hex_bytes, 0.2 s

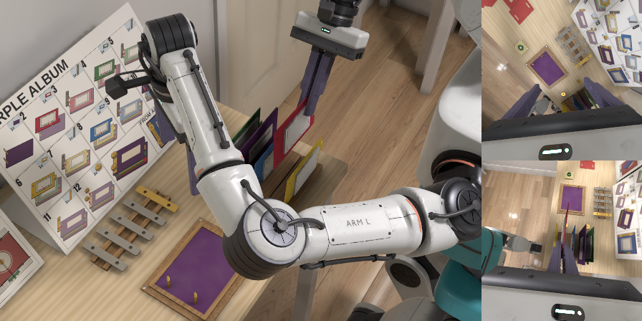R 124 897 862, -26 86 -44, -82 5 57, 5. L -95 851 696, 0 100 0, -45 0 89, 114. Base. Camera 1915, 0 77 63, 100 0 0

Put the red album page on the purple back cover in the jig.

84A7AB81B922817942FFC8008008008008008001C0800800800
